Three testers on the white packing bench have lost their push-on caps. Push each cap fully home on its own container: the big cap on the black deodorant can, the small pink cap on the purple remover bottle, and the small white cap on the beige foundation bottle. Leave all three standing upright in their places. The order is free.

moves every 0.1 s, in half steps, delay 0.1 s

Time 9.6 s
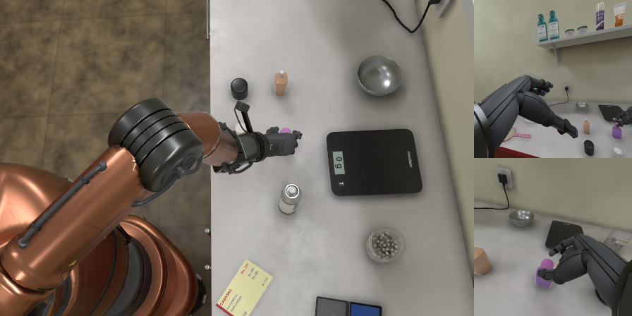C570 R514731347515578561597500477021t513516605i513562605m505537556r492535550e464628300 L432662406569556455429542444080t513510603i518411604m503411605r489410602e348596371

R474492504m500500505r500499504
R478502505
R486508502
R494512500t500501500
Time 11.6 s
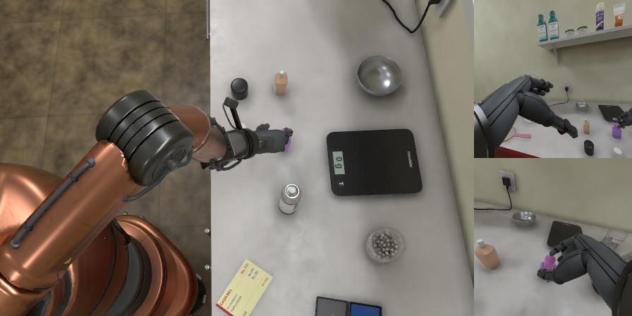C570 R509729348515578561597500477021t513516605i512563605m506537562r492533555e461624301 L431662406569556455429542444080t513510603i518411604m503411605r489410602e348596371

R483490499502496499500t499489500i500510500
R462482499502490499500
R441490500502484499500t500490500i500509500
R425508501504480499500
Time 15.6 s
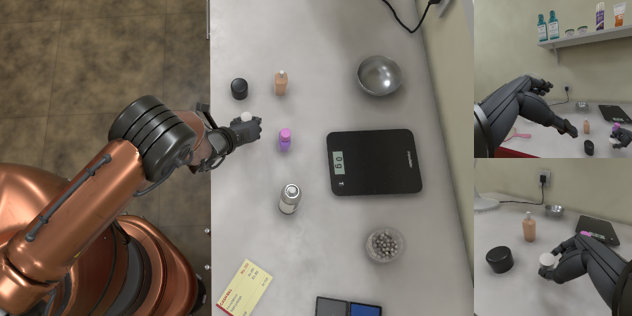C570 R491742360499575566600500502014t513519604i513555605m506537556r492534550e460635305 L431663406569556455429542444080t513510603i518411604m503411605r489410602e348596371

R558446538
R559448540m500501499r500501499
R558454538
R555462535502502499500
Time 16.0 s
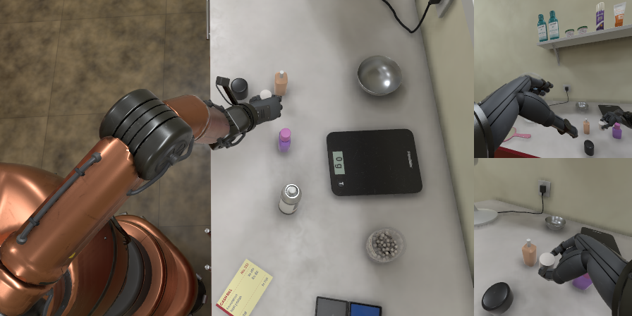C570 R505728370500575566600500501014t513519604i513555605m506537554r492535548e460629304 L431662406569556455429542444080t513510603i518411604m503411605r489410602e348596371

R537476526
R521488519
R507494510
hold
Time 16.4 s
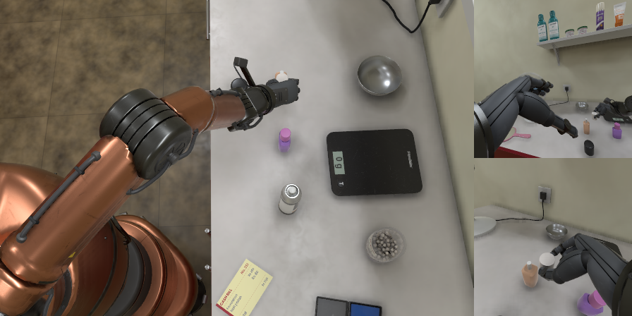C570 R514723376500575567600500500015t513519604i513555605m506538553r492535548e460630305 L432662406569556455429542444080t513510603i518411604m503411605r489410602e348596371

hold
hold
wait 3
R499500517
R501500535
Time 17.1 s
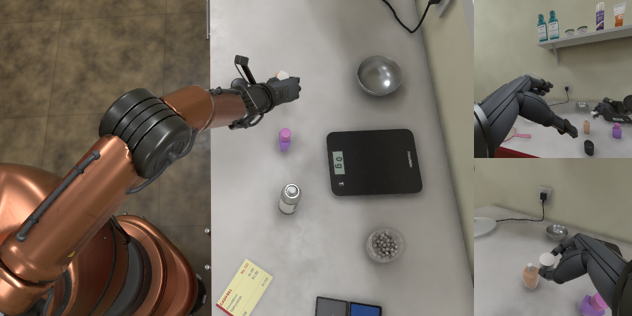C570 R514723376500575567600500500015t513519604i513555605m506538553r492535548e460630305 L432662406569556455429542444080t513510603i518411604m503411605r489410602e348596371

R501500542
R500502540
R499506530
R500510515
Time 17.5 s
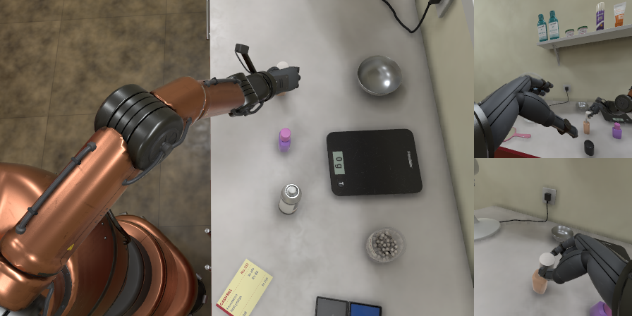C570 R514723384500575567600500500015t513519604i513555605m506538553r492535548e455635310 L432662406569556455429542444080t513510603i518411604m503411605r489410602e348596371

R499516504500500500500
R500524500
R500526500
R500524500
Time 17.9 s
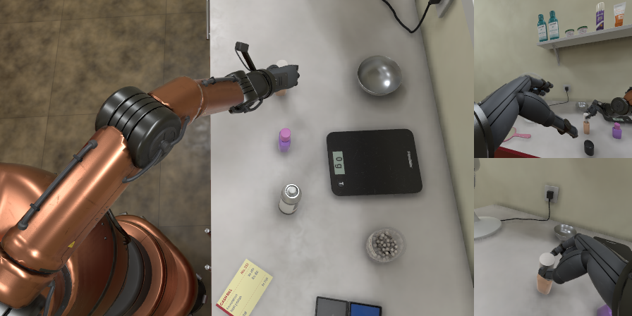C570 R514726386500575566600500500015t513519604i513555605m506538553r492535548e454640312 L432662406569556455429542444080t513510603i518411604m503411605r489410602e348596371

R499516498
R499510498
R500504500
hold
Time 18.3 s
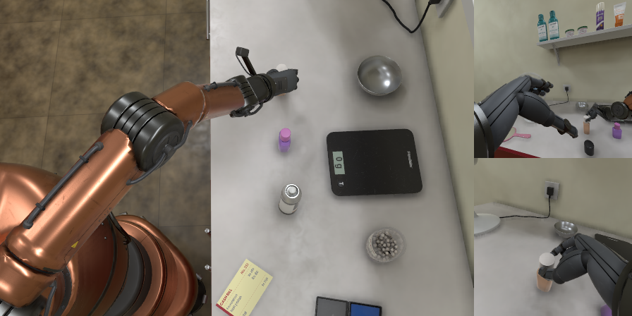C570 R514731386500575566600500500015t513519604i513555605m506538553r492535548e455644312 L432662406569556455429542444080t513510603i518411604m503411605r489410602e348596371

hold
Rt501510498i501490497r500501499
Rt500503499i500497499r500501500
Rt500499500i500501500r500499500
Rt500497500i500503500r500499501
Rt500495500i500505500
Rt500494500i500509500m500499504r500499503
Rt500497500i500507500m500499506r500499505
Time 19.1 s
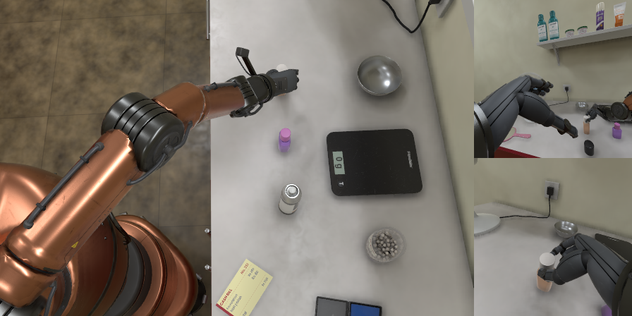C570 R514731386500575566600500500019t513516604i512558605m506538553r492535548e454644312 L432662406569556455429542444080t513510603i518411604m503411605r489410602e348596371

Ri500504500m500499506r500499505
Rt500501500m499500505r500499505
R500496500m499500504r500500503
R500490500r500500502
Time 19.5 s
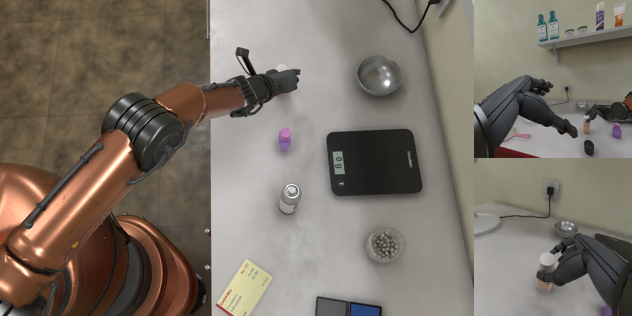C570 R514731387500575566600500500025t513513604i512565605m506536560r492534553e454644312 L432662406569556455429542444080t513510603i518411604m503411605r489410602e348596371

R499476498
R497462499
R485466498
R472478498
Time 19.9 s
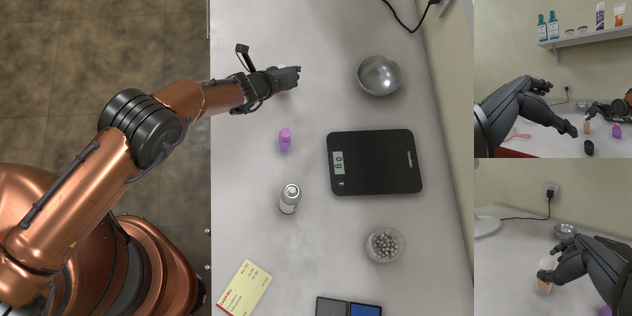C570 R514728386500575566600500500024t513514604i512565605m505536562r492534555e454640312 L432662406569556455429542444080t513510603i518411604m503411605r489410602e348596371

R469490501
R475502500
R485508498
R496512499
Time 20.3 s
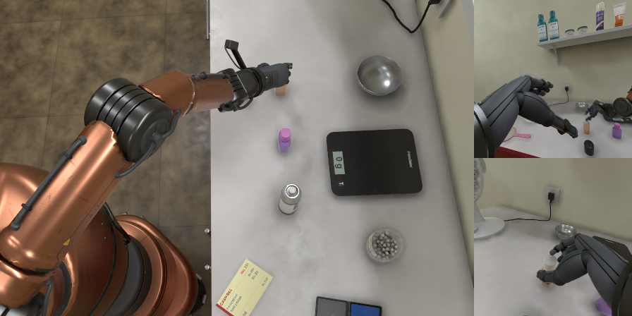C570 R509724387500575566600500500024t513514604i512565605m505536562r492534555e452635313 L431662406569556455429542444080t513510603i518411604m503411605r489410602e348596371

R500514500
R500514500
R499512498
R497516497
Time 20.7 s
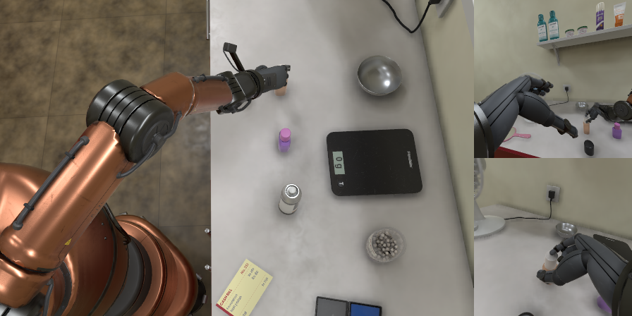C570 R508726387501575567600499500024t513514604i513564605m505536562r492534555e452637313 L431662406569556455429542444080t513510603i518411604m503411605r489410602e348596371

R497518499
R497518499
hold
R497514499
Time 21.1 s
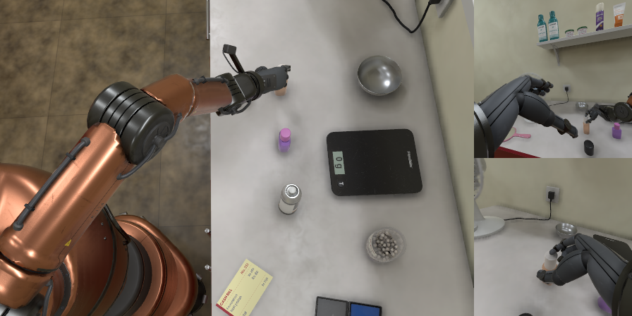C570 R508727386501574567600498500024t513514604i514564605m505537562r492534555e452638313 L431662405569556455429542444080t513510603i518411604m503411605r489410602e348596371

R497504499i498500501
R497492499
R498482501
R500478500
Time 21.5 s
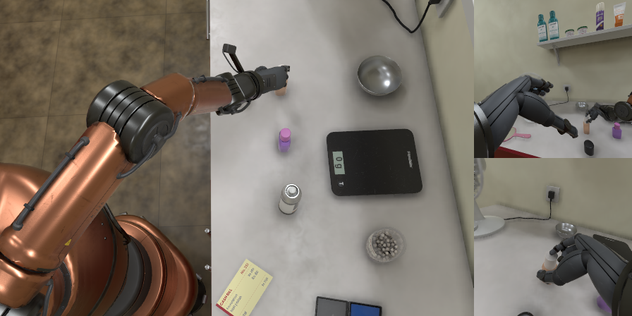C570 R508726386501575567600499500024t513514604i512565606m505536562r492534555e452636313 L431663406569556455429542444080t513510603i518411604m503411605r489410602e348596371

R499484498
Ri500499499
hold
hold
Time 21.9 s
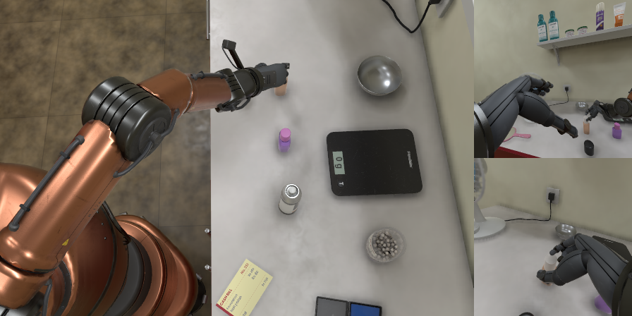C570 R508723386500575566600500500024t513514604i512565606m505536562r492534555e452634313 L431662406569556455429542444080t513510603i518411604m503411605r489410602e348596371

R490486495498498501500t500494500i500506500
R478474490498496501500t500482500i500518500
R459476482497494499500t500482500
R440492475497492499500i500513500
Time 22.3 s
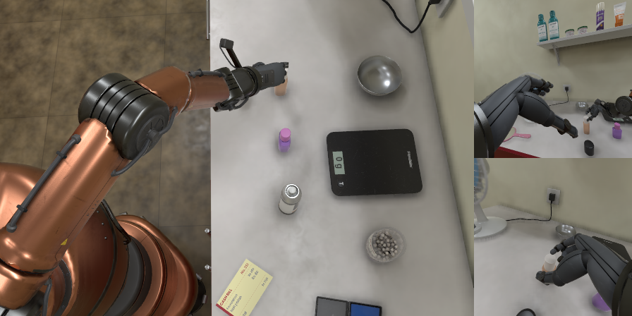C570 R506721385499575566600500501033t513508605i512570606m505537562r492534555e451630312 L432662406569556454429542444080t513510603i518411604m503411605r489410602e348596371

R435516474496492501500e488478502
R440540477496492501500
R453554485496492499500
R469558495496492499500
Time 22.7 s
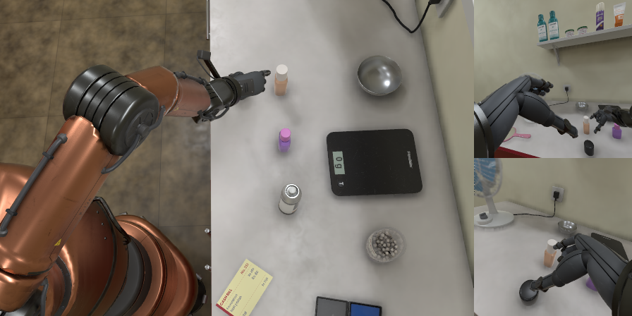C570 R492724380495577564600500507052t513495604i512584605m505537562r492534555e449625312 L431662406569556455429542444080t513510603i518411604m503411605r489410602e348596371

R481550500496492501500
R492536502498494501500
R498520501
hold
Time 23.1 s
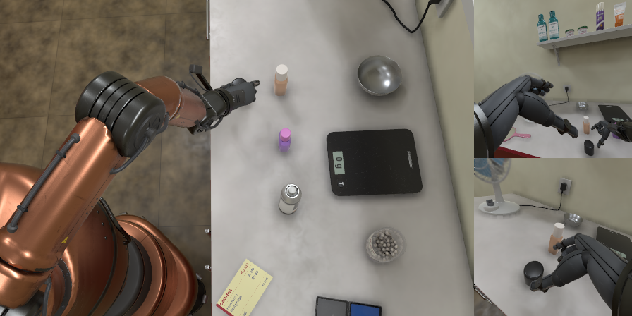C570 R488734380492579561599500513052t513495604i512584605m505537562r492534555e450632313 L432662406569556455429542444080t513510603i518411604m503411605r489410602e348596371

hold
hold
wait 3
R499518511t500506500i501497500
R496536520
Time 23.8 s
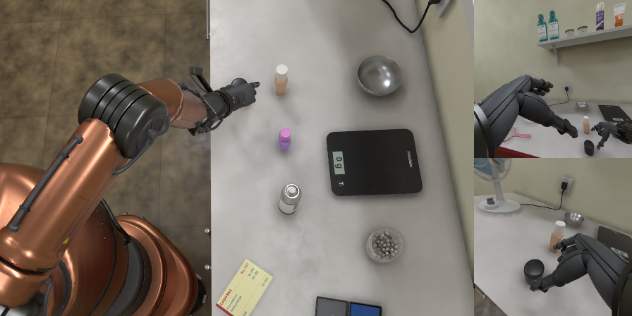C570 R487735380492578561599500513052t513495604i512584605m505537562r492534555e450633313 L432662406569556455429542444080t513510603i518411604m503411605r489410602e348596371

R495544523t500506500i500497500
R496540522t500505500i500497500
R498532515t500506500i500496500
R499520511t500506500
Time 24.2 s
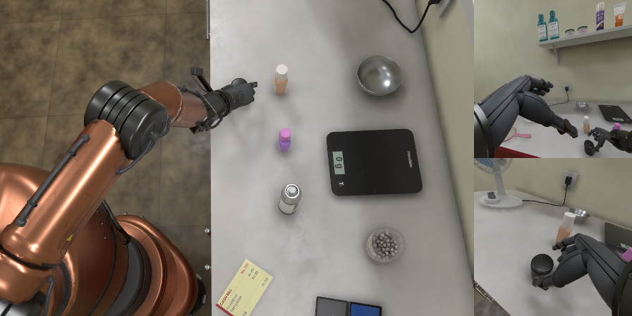C570 R487744384492579561599500513044t513502604i513580606m505537562r492534555e448643316 L432662406569556455429542444080t513510603i518411604m503411605r489410602e348596371

R499508504t500505500i500497500
Rt500504500i500497500
R500500500t500503500i500497500
Rt500503500i500497500
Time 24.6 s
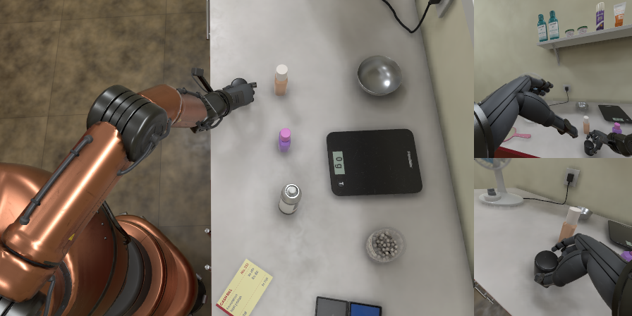C570 R486747386492579561599500513035t513508604i513575606m505537562r492534555e447647317 L432662406569556455429542444080t513510603i518411604m503411605r489410602e348596371

Rt500503500i500497500
Rt500504500i500497500
Ri500497500
Rt500503500i500496500
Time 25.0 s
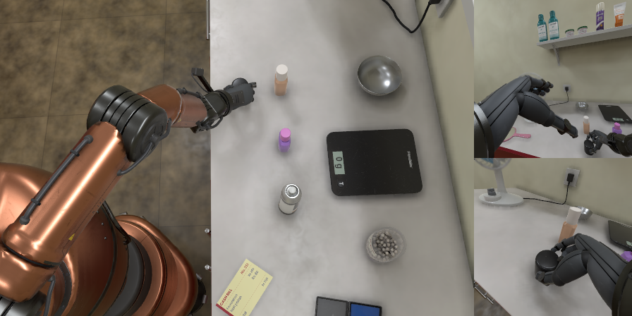C570 R486747386492579561599500513030t513511604i513572606m505537562r492534555e447647317 L431662406569556455429542444080t513510603i518411604m503411605r489410602e348596371

Rt500504500
Rt500503500i500498500
Rt500508499i500493499m501500498r500500498
Rt501513498i501487499m501500497
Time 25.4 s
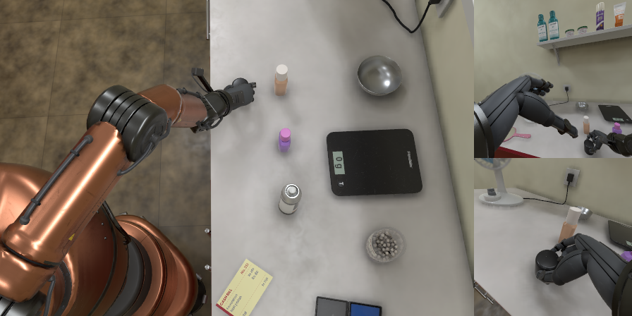C570 R486747386492579561599500513028t513513605i513570606m505537562r492534555e447647317 L431662406569556455429542444080t513510603i518411604m503411605r489410602e348596371

Rt501513498r500500497
Rt501515497i501485498m500500497
Rm500500497r500500498
Rr500500498
R499496498m500500497r500500498
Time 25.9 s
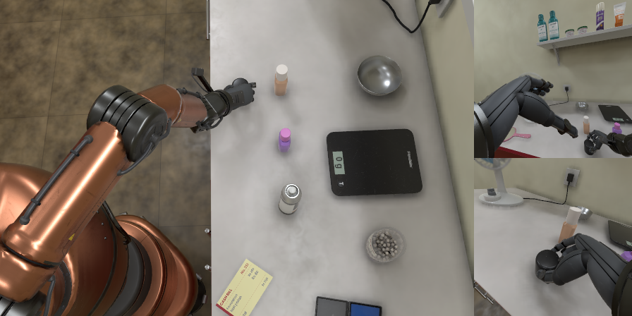C570 R486747386492579561599500513026t513514604i513569605m506537559r492534552e447647317 L432662406569556455429542444080t513510603i518411604m503411605r489410602e348596371

R500478494500502500500
R503454489500506500500m500500497r500500498
R506434471500512500500
R508426451500514500500
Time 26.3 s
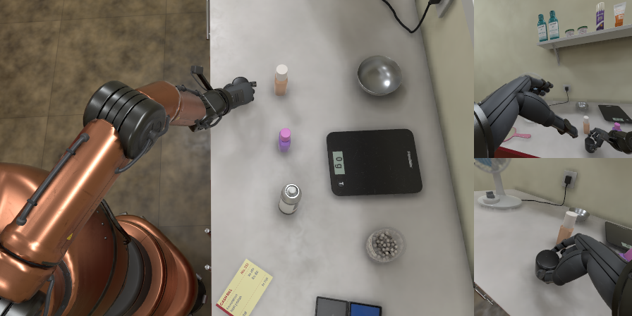C570 R487744385493578562599500512026t513514604i512569605m506537555r492534550e447642317 L432662406569556455429542444080t513510603i518411604m503411605r489410602e348596371

R513426433500514500500m500501499r500501498
R515432422500514500500
R517440415500514500500
R518448411500514500500
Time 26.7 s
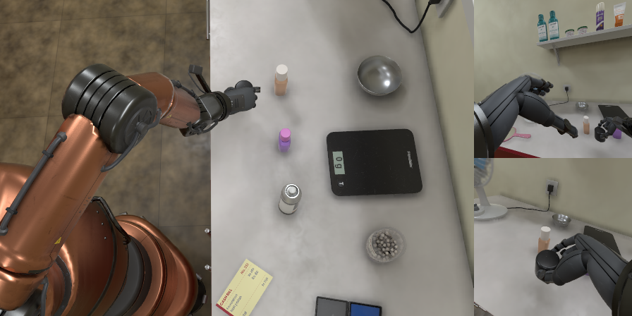C570 R490726371500578562600500500026t513514604i512569605m506537553r492535548e449623311 L431662406569556454429542444080t513510603i518411604m503411605r489410602e348596371

R517452407500514500500r500501500e510438459
R519456406500514500500
R520460404500514500500
R521464401498514501500
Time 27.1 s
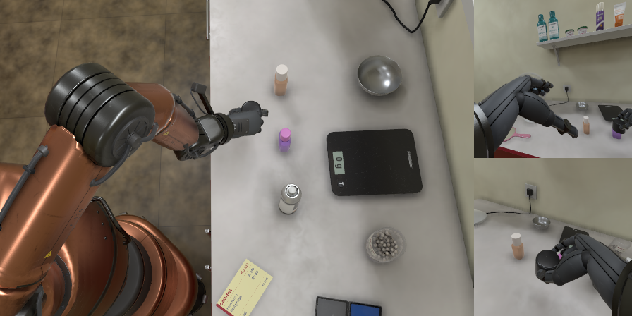C570 R493717354506578562600500491026t513514604i512569605m506538553r492535547e452609302 L432662406569556454429542444080t513510603i518411604m503411605r489410602e348596371

R519468402498514501500
R519470402500514500500
R521472401500514500500
R523476400500514500500
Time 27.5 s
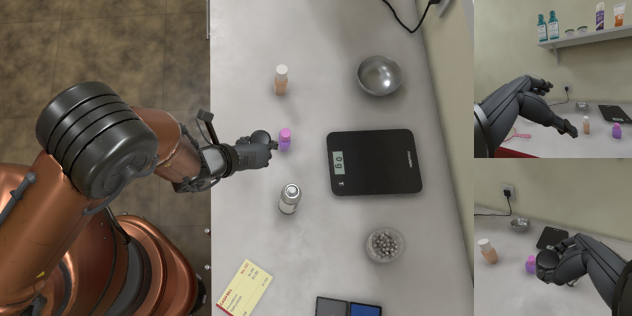C570 R499708330513579560598500479026t513514604i512569605m506538553r492536547e456600290 L432662406569556454429542444080t513510603i518411604m503411605r489410602e348596371

R523480400500514500500
R525484400500514500500
R525490404500514500500
R523498413500514500500t500515497
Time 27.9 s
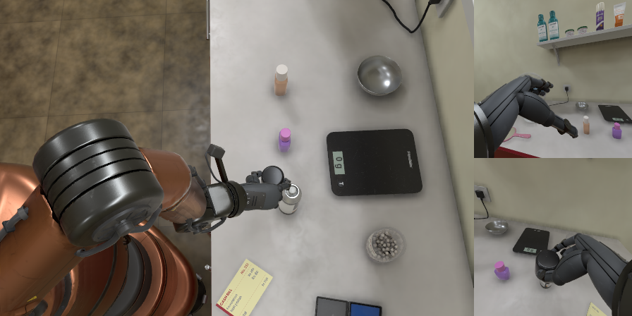C570 R504704310519578559595500470026t513514604i512569605m506538553r492536547e460595276 L432662406569556454429542444080t513510603i518411604m503411605r489410602e348596371

R519510442500512500500
R515518468500508500500
R508514487500504500500
hold
